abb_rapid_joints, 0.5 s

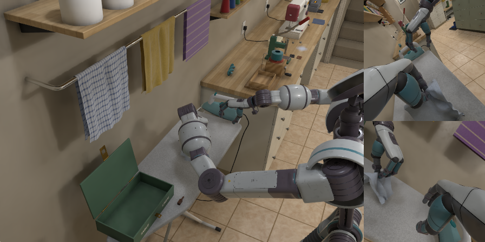R joints 25 70 -26 119 30 -49 49, 647 -394 1018, 31 1 -95, 95 3 31, 60, tips 21 18 153, 30 98 155, 5 98 154. L joints 71 9 -59 71 78 -74 -42, 722 -176 993, 0 1 -100, 3 100 1, 0, tips 22 -42 151, 28 -61 153, 7 -56 152. Torso joints 553. Base. Camera 93 1224 2210, 38 -72 -59, -88 -48 2
T_ROB_R: MoveAbsJ [25.1,69.6,-25.6,119.4,29.9,-48.6,48.8], vmax, fine, tool0;
T_ROB_R: g_MoveTo 59.7;
T_ROB_R: Set_thumb [21.1,17.8,153.5];
T_ROB_R: Set_index [29.7,97.8,154.6];
T_ROB_R: Set_middle [5.5,98.0,154.5];
T_ROB_L: MoveAbsJ [71.4,8.8,-59.5,70.7,77.8,-73.7,-42.4], vmax, fine, tool0;
T_ROB_L: g_MoveTo 0.0;
T_ROB_L: Set_thumb [22.2,-42.2,151.5];
T_ROB_L: Set_index [28.0,-61.1,152.9];
T_ROB_L: Set_middle [7.0,-55.8,151.8];
Set_torso [552.7];
Set_base [0.0,0.0,0.0];

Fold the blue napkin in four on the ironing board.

T_ROB_R: MoveAbsJ [25.1,69.6,-25.6,119.5,29.8,-48.7,48.9], vmax, fine, tool0;
T_ROB_R: g_MoveTo 59.9;
T_ROB_R: Set_thumb [21.2,17.5,153.5];
T_ROB_R: Set_index [29.7,97.9,154.6];
T_ROB_L: MoveAbsJ [71.2,11.1,-59.5,75.5,74.7,-69.9,-34.5], vmax, fine, tool0;
T_ROB_L: Set_thumb [23.5,-60.3,145.3];
T_ROB_L: Set_index [28.7,-49.6,147.5];
T_ROB_L: Set_middle [7.1,-52.5,149.9];
